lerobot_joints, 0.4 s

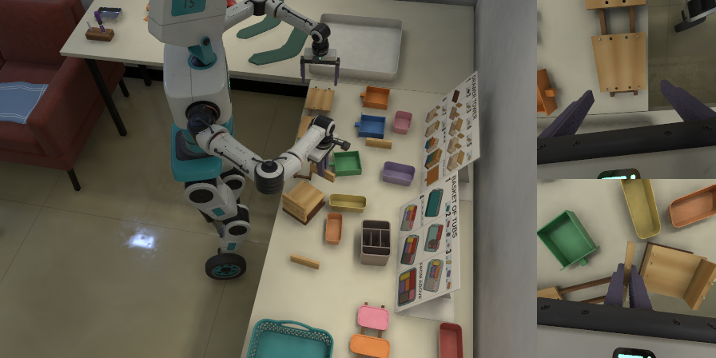R joints 99 55 -107 107 -88 80 -86, 444 -269 922, 0 0 -100, -68 -73 0, 10. L joints 85 41 -93 86 87 -84 -60, 521 230 893, 0 1 -100, -97 26 0, 128. Torso joints 383. Base. Camera 220 -1375 2470, 1 58 -81, 99 -11 -7
{"right_j1.pos": 99.4, "right_j2.pos": 55.1, "right_j3.pos": -106.8, "right_j4.pos": 107.1, "right_j5.pos": -87.7, "right_j6.pos": 79.7, "right_j7.pos": -86.2, "right_grip.pos": 8, "left_j1.pos": 85.0, "left_j2.pos": 40.5, "left_j3.pos": -92.6, "left_j4.pos": 85.5, "left_j5.pos": 86.6, "left_j6.pos": -84.2, "left_j7.pos": -59.8, "left_grip.pos": 100, "t1.pos": 382.6, "forward.pos": 0.0, "left.pos": 0.0, "turn_left.pos": 0.0}

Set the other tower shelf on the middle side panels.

{"right_j1.pos": 99.3, "right_j2.pos": 54.6, "right_j3.pos": -106.8, "right_j4.pos": 106.6, "right_j5.pos": -87.4, "right_j6.pos": 80.0, "right_j7.pos": -86.2, "right_grip.pos": 0, "left_j1.pos": 85.0, "left_j2.pos": 40.7, "left_j3.pos": -92.6, "left_j4.pos": 85.5, "left_j5.pos": 86.6, "left_j6.pos": -84.0, "left_j7.pos": -60.0, "left_grip.pos": 100, "t1.pos": 382.6, "forward.pos": -16.6, "left.pos": 0.3, "turn_left.pos": -4.8}
